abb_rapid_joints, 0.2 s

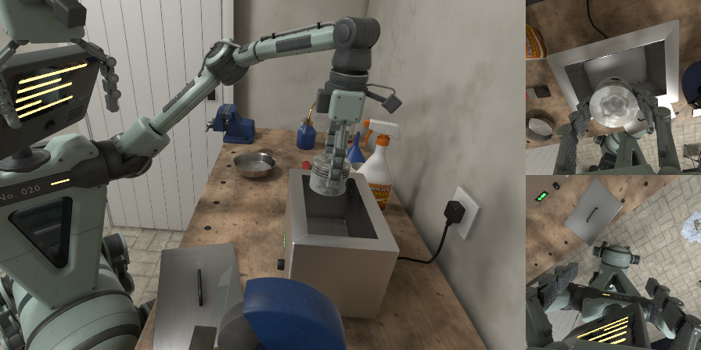R joints 160 6 -104 72 -22 107 -112, 329 59 360, 0 0 -100, 0 -100 0, 116. L joints -27 141 29 60 133 -104 44, 547 440 243, -1 -1 -100, 69 -72 0, 72. Torso joints 281. Camera 853 -28 522, -64 60 -48, 66 75 5
T_ROB_R: MoveAbsJ [160.0,6.4,-104.1,72.5,-22.0,107.2,-111.8], vmax, fine, tool0;
T_ROB_R: g_MoveTo 116.0;
T_ROB_L: MoveAbsJ [-27.4,140.8,28.9,59.8,133.2,-104.0,44.0], vmax, fine, tool0;
T_ROB_L: g_MoveTo 71.7;
Set_torso [280.6];

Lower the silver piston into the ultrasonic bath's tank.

T_ROB_R: MoveAbsJ [160.0,6.4,-104.1,72.4,-21.9,107.3,-111.8], vmax, fine, tool0;
T_ROB_L: MoveAbsJ [-31.5,141.8,32.8,55.5,131.1,-104.5,45.3], vmax, fine, tool0;
T_ROB_L: g_MoveTo 62.0;
